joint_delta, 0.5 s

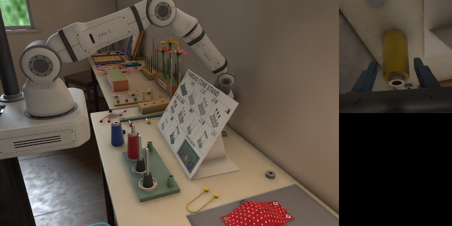R joints 1 64 73 37 45 72, 731 88 76, 7 43 -90, -98 18 1, 62. Torso joints 590. Base. Camera 156 -894 576, 31 86 -41, 94 -34 1

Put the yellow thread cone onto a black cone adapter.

R500501499500500500475 B500500500
